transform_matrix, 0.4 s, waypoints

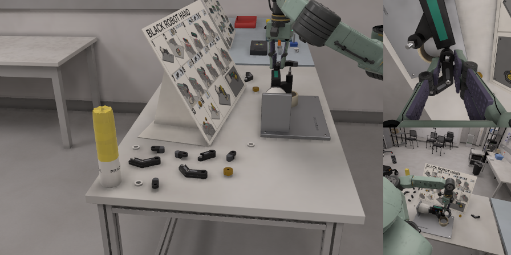R 591 -23 166, 0 0 -100, 100 7 0, 21. Base. Camera 102 1392 609, 47 -77 -43, -86 -51 -2
matrix: -0.074 0.997 0.004 0.591 0.997 0.074 -0.003 -0.023 -0.003 0.004 -1.000 0.166; gripper: 0.021
base: 0.000 0.000 0.000

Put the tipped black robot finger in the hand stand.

matrix: -0.073 0.997 0.004 0.592 0.997 0.073 -0.003 -0.023 -0.004 0.003 -1.000 0.138; gripper: 0.000
